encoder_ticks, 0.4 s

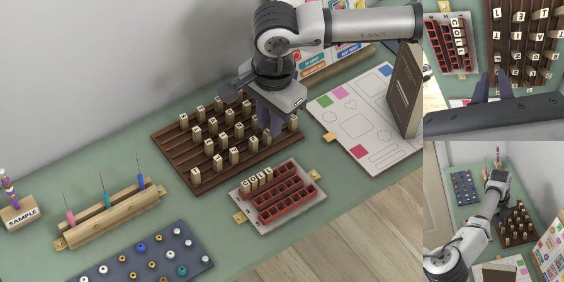R joints 50 103 -91 99 -78 88 -43, 758 1 824, 0 0 -100, 100 2 0, 19. Torso joints 497. Camera 247 573 1769, 46 -40 -79, -67 -74 -2
2614,3217,1016,3170,1166,3044,1563,19,497

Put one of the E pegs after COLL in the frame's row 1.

2613,3210,1010,3149,1159,3043,1526,19,497
